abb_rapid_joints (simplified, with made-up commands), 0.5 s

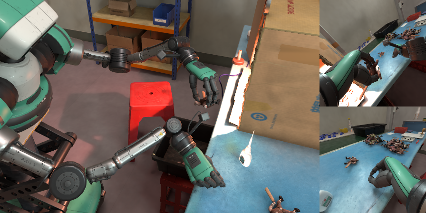R joints 71 7 -50 68 -15 -87 123, 763 -116 799, 66 7 -75, 26 -95 14, 0, tips 15 37 124, 16 57 125, 6 45 62, -10 43 56, -22 41 51. L joints 74 31 -32 87 71 -63 -7, 688 95 938, 21 -37 -90, -71 57 -40, 34, tips 15 -23 124, 23 -72 125, 6 -72 125, -10 -43 56, -22 -42 51. Torso joints 126. Camera 650 -642 1493, -12 77 -63, 99 16 1
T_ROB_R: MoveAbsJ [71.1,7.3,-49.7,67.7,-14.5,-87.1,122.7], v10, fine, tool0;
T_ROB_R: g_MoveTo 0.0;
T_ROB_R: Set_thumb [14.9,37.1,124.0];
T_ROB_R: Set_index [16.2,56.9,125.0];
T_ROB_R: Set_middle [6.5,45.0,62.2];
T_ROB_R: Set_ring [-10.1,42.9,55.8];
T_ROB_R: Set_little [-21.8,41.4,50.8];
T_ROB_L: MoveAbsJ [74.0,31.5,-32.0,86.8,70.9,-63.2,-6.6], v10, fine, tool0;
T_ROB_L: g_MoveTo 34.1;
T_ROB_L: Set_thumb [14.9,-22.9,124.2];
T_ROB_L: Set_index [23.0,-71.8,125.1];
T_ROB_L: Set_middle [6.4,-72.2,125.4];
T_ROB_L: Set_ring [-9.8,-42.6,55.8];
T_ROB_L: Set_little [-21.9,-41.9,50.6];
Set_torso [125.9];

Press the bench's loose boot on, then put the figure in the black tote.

T_ROB_R: MoveAbsJ [70.7,10.3,-60.1,72.3,-30.6,-89.5,125.1], v100, fine, tool0;
T_ROB_R: g_MoveTo 0.4;
T_ROB_R: Set_thumb [16.2,47.4,120.8];
T_ROB_R: Set_index [17.7,47.2,121.7];
T_ROB_R: Set_middle [6.4,45.2,62.1];
T_ROB_R: Set_ring [-10.2,43.5,55.6];
T_ROB_R: Set_little [-21.4,41.5,50.6];
T_ROB_L: g_MoveTo 19.3;
T_ROB_L: Set_thumb [17.0,-50.4,115.3];
T_ROB_L: Set_index [22.4,-58.6,121.9];
T_ROB_L: Set_middle [5.9,-58.6,120.9];
T_ROB_L: Set_ring [-10.2,-42.1,56.2];
T_ROB_L: Set_little [-21.6,-41.9,50.6];
